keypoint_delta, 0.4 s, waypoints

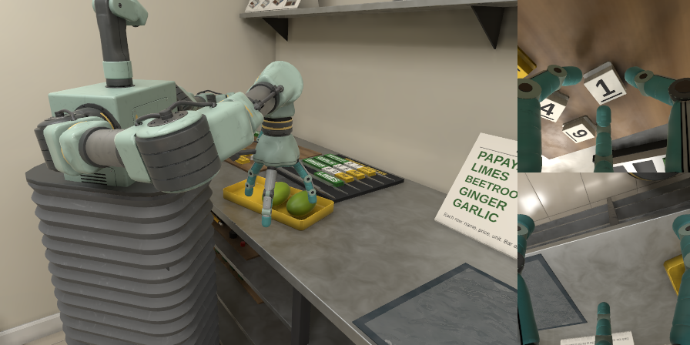R 35 335 703, 0 100 0, 26 0 97, 142, tips 0 -82 147, 71 41 147, -71 41 147. L 53 490 1551, 0 100 0, 78 0 62, 51, tips 0 34 147, 29 -17 146, -29 -17 147. Base. Camera 523, 0 36 93, 100 0 0

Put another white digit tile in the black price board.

R500500499500500501500500501 L500505500497500497503501504t500498500i499501500m502501500 B500500501
